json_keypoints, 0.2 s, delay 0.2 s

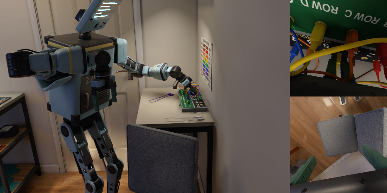R 377 -264 246, 0 0 -100, 1 100 0, 110. L 457 626 49, 60 33 -72, -48 88 0, 11. Base. Camera 1125 -1091 637, -51 80 -32, 85 52 -6
{"right": {"points": [376.8, -264.4, 366.2, 376.3, -329.2, 246.1, 377.4, -199.2, 246.4]}, "left": {"points": [384.7, 585.5, 136.2, 449.7, 639.1, 49.3, 464.5, 612.2, 49.2]}, "base": [0.0, 0.0, 0.000]}

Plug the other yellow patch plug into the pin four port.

{"right": {"points": [376.7, -264.2, 366.8, 376.3, -329.0, 246.7, 377.4, -199.0, 246.9]}, "left": {"points": [385.1, 585.8, 137.6, 447.1, 643.9, 50.4, 467.2, 607.4, 50.3]}, "base": [-0.1, -0.1, 0.000]}
